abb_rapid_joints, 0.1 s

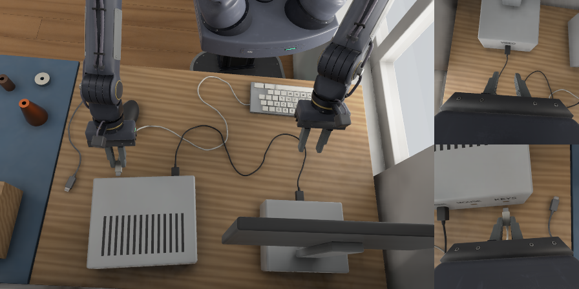R joints 57 33 30 89 -33 30 -11, 521 -508 835, 46 -4 -88, -10 -100 0, 16. L joints -36 42 -9 85 -32 39 39, 574 -28 933, 47 -9 -88, -18 -98 0, 35. Torso joints 437. Camera 821 -360 1691, -34 13 -93, 15 99 8
T_ROB_R: MoveAbsJ [57.1,32.6,30.0,88.8,-33.1,29.6,-11.3], vmax, fine, tool0;
T_ROB_R: g_MoveTo 15.7;
T_ROB_L: MoveAbsJ [-36.5,42.4,-8.5,85.0,-32.2,39.1,38.6], vmax, fine, tool0;
T_ROB_L: g_MoveTo 34.7;
Set_torso [436.7];

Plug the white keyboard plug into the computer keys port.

T_ROB_R: MoveAbsJ [56.9,32.9,29.8,88.2,-33.1,29.7,-11.3], vmax, fine, tool0;
T_ROB_R: g_MoveTo 0.0;
T_ROB_L: MoveAbsJ [-37.8,40.1,-8.7,87.1,-32.2,40.2,39.3], vmax, fine, tool0;
